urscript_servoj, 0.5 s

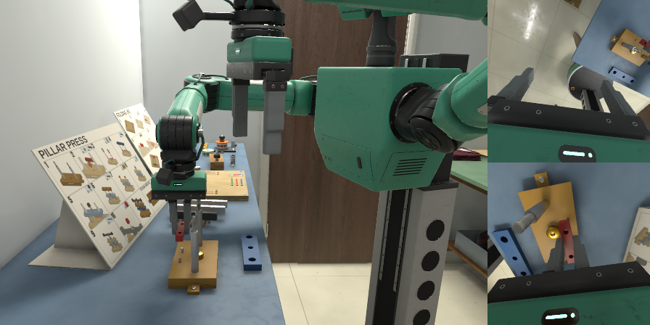R joints 93 5 -100 79 -85 81 -1, 594 84 97, -1 -1 -100, 96 -27 -1, 15. L joints 137 58 -119 100 114 -97 37, 539 375 348, 0 0 -100, 0 -100 0, 110. Torso joints 626. Base. Camera 707 828 431, -31 -92 -24, -95 32 2
servoj([1.6253, 0.0800, -1.7468, 1.3789, -1.4815, 1.4178, -0.0113]) # right
rq_move(221) # right
servoj([2.3828, 1.0177, -2.0813, 1.7500, 1.9975, -1.7004, 0.6536]) # left
rq_move(0) # left
set_torso([0.626])
set_base([0.000, 0.000, 0.0000])

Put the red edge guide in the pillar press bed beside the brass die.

servoj([1.6172, 0.0873, -1.7571, 1.3891, -1.4997, 1.4007, 0.0030]) # right
rq_move(254) # right
set_base([0.000, 0.000, 0.0003])
